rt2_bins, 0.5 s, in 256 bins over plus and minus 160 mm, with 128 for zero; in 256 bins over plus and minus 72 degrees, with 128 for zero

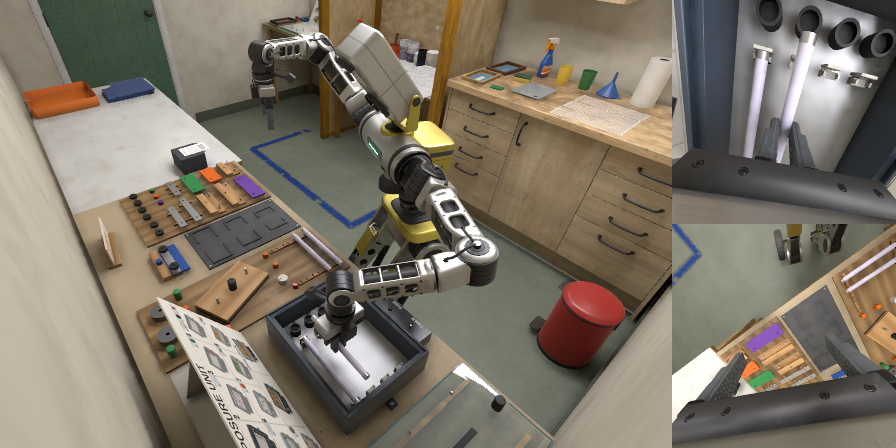R 397 -244 344, 0 0 -100, 0 100 0, 110. L 367 467 62, 0 -1 -100, -93 -37 0, 15. Base. Camera 538 977 888, -23 -74 -64, -96 29 1

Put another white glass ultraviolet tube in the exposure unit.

0 128 128 128 128 128 128 0 123 145 115 125 127 128 237 128 128 128
